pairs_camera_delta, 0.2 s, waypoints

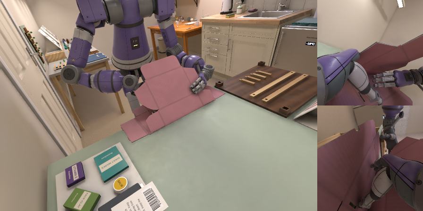R 38 14 806, 46 87 -18, 87 -39 31, 96, tips 15 -8 123, 23 108 123, 4 107 125, -13 107 122. L 154 -94 845, -82 56 -11, -22 -13 97, 96, tips 15 12 123, 21 -106 124, 4 -106 125, -12 -108 122. Base. Camera 1261, -14 -82 -56

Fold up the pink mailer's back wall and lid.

R: position x=+1 y=+6 z=+4 rotation rx=-0.2 ry=-0.5 rz=+1.4 thumb thumb_x=+4 thumb_y=+1 thumb_z=+0 index index_x=+5 index_y=+5 index_z=-3 middle middle_x=-1 middle_y=-1 middle_z=+0 | L: position x=-1 y=+1 z=+0 rotation rx=+0.8 ry=+0.3 rz=+0.0 grip=-1 thumb thumb_x=+0 thumb_y=+0 thumb_z=+0 index index_x=+0 index_y=+0 index_z=+0 middle middle_x=+0 middle_y=+0 middle_z=+0 ring ring_x=-1 ring_y=+5 ring_z=+1 | base forward=+0 left=+0 turn_left=+0.0
